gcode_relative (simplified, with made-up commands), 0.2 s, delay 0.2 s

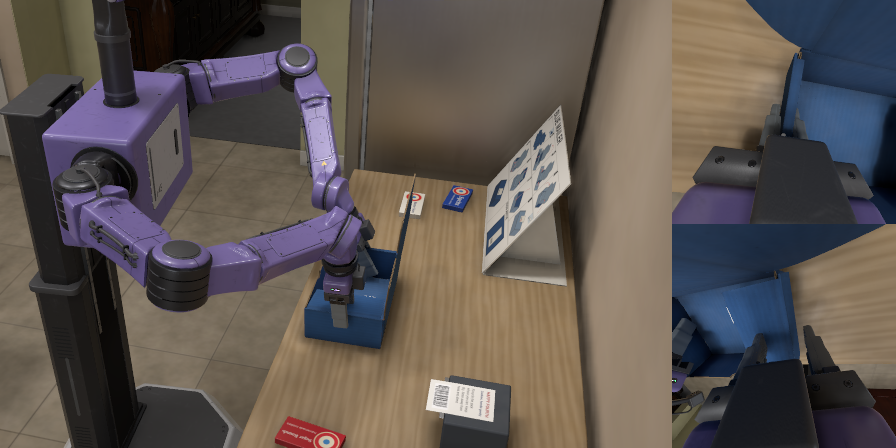R 517 -144 82, 7 16 -98, -8 -98 -17, 54. L 555 85 25, 48 -4 -88, -9 -100 0, 13. Base. Camera 623 -1311 1031, -9 84 -54, 99 13 3

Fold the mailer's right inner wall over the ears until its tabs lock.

T1 G91 G1 X3.3 Y0.7 Z-19.5 A-4.7 B-6.4 C-1.2 S54.0
T2 G91 G1 X0.0 Y0.0 Z0.0 A0.0 B0.0 C0.0 S0.0
